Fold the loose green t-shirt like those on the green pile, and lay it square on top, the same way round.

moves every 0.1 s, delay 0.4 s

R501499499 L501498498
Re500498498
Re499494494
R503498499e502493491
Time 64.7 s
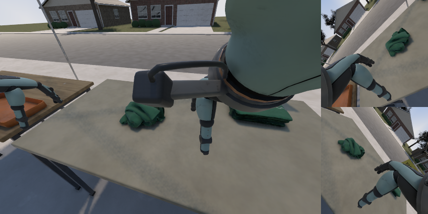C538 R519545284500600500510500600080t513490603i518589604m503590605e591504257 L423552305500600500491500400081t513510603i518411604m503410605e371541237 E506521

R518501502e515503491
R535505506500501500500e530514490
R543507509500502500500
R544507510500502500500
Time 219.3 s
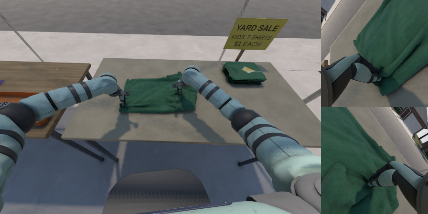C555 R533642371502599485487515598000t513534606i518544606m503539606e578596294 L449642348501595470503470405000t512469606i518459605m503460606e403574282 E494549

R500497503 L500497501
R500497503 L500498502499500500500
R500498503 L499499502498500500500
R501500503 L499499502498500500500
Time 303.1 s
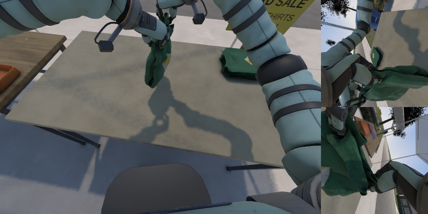C561 R506557364494589545404483520003t512525606i517541605m507542607e581558302 L501559330508586551400506506003t511473605i518458605m503457606e408532283 E494549

L500497499500500499500
hold
hold
hold
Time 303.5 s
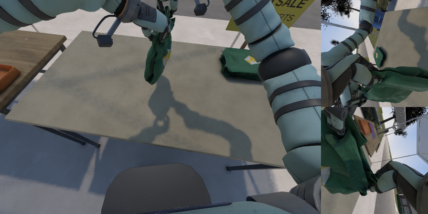C561 R507554365496589545403485521003t512525606i517541605m507542607e580554303 L501555331511585552401510505003t511473605i518458605m503457606e408531283 E494549

R500497498 L500498498
Re496504503 L500497498e501501502
R500497498e496507505 Le501503503
Re497507507 Le501508505
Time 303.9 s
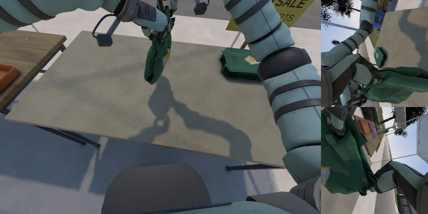C561 R506554365496589545403485521003t512525606i517541605m507542607e580554303 L501555331511585552401510505003t511473605i518458605m503457606e408531283 E494549

Re498507509 L500497499e501510506
Re497509510 Le501511507
Re497509510 Le502511507
Re497508509 Le502511507
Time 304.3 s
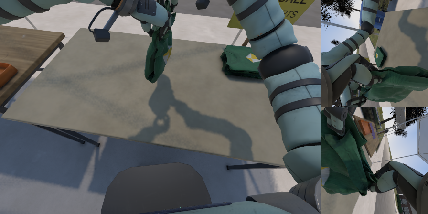C562 R506550363496589545403485521003t512525606i517541605m507542607e579552302 L502552329511585552401510505003t511473605i518458605m503457606e408528282 E494549

R500497498e496508509 L500498498e502512507
R500498498e496507507 Le502511506
R500499498e497506506 L500499499e502509505
R500499498e497504504 Le502506504
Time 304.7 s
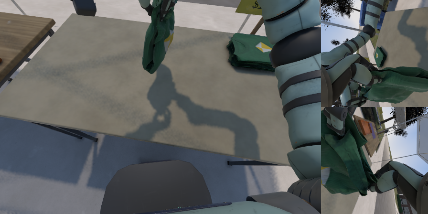C565 R507539357496589545403485521003t512525606i517541605m507542607e580544299 L502540323511585552401510505003t511473605i518458605m503457606e409521277 E494549

hold
hold
hold
R500499499
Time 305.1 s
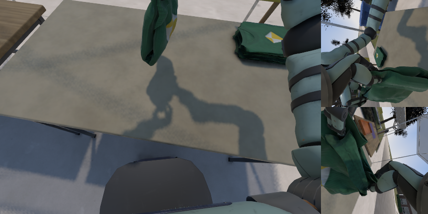C567 R508531352496589545403485521003t512525606i517541605m507542607e580539298 L503532318511585552401510505003t511473605i518458605m503457606e409517275 E494549

hold
L500499499
hold
hold
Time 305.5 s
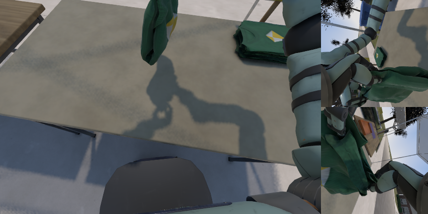C567 R508530352496589546403485521003t512525606i517541605m507542607e580539298 L503532318511585552401510505003t511473605i518458605m503457606e409517276 E494549

hold
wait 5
E499500
E488502
E464505
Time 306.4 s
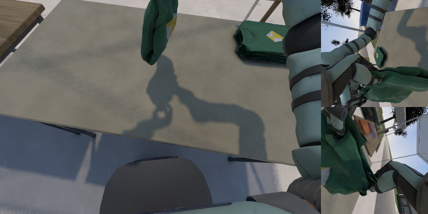C567 R508531352496589545403485521003t512525606i517541605m507542607e580539298 L503532318511585552401510505003t511473605i518458605m503457606e409517275 E494549

E432509
E400512
E375515
E359518
E354518
E361518
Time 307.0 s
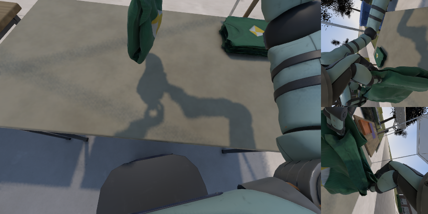C567 R492530352490589545402485509003t512525606i517541605m507542607e570539307 L491532318505585553401510493003t511473605i518458605m503457606e404517264 E487550

E380515
E408512
E443507
hold
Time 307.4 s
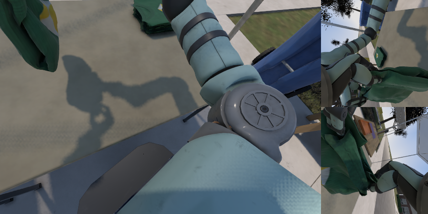C564 R425531328468589532412485455003t512525606i517541605m507542607e515539332 L443532299476585547420510440003t511473605i518458605m503456606e398517206 E454554

hold
hold
hold
hold
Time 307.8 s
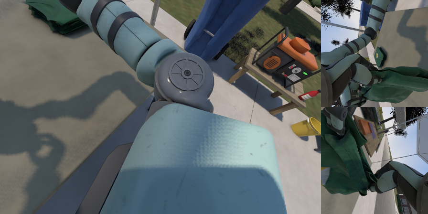C558 R388532284457589515441485420003t512525606i517541605m507542607e467541328 L417534266457585531455510411003t511473605i518458605m503456606e419519163 E428557

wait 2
E512490
E538469
E572442
E603418
E625400
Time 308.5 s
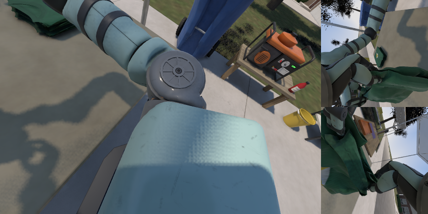C558 R386532280456589513445485418003t512525606i517541605m507542607e463541326 L416534262456585530459510410003t511473605i518458605m503456606e421519160 E426557

E634393
E628397
E609412
E578436
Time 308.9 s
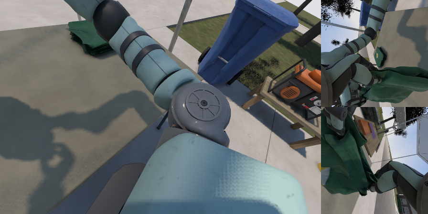C552 R405535306461589524425485435003t512525606i517541605m507542607e491544330 L429537281465585540436510423003t511473605i518458605m503456606e407522181 E440545

hold
hold
hold
hold
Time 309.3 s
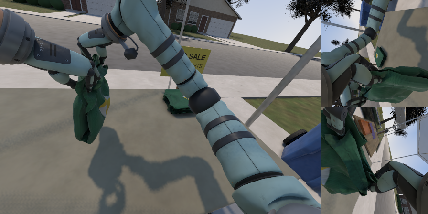C536 R463543341480589541402485485003t512525606i517541605m507542607e550552317 L471545308492585552406510469003t511473605i518458605m503456606e399530234 E472520

hold
hold
hold
B500498500
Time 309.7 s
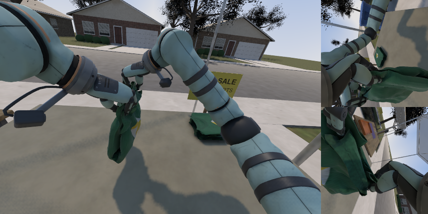C530 R481546346486589543401485499003t512525606i517541605m507542607e563554309 L484547311500585553402510483003t511473605i518458605m503456606e402532249 E481513

B498492500
B496483501
B493473501
B491463501
B489455502
R503499499500500500500 B488448502
